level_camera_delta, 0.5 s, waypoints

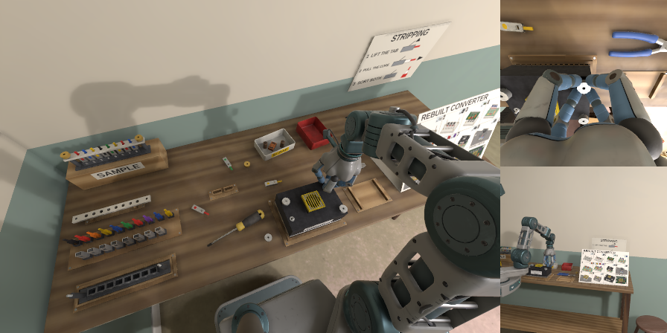R 260 592 311, 0 100 -1, 89 0 -45, 17, tips 0 -18 157, 19 0 157, 0 18 157, -18 0 157. Base. Head 70 58. Camera 697, 0 85 53, 100 0 0

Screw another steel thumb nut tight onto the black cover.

R501499500500615500485t500524486i466500476m500466476r536500475 B500500500 E500500
